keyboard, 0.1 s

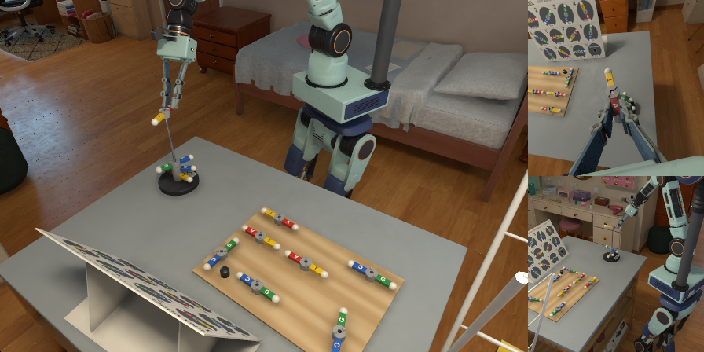R -283 522 1006, -17 84 -51, -95 -1 31, 15. Base. Camera 1641, -1 63 78, 100 2 0

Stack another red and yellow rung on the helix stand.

> f5 x15
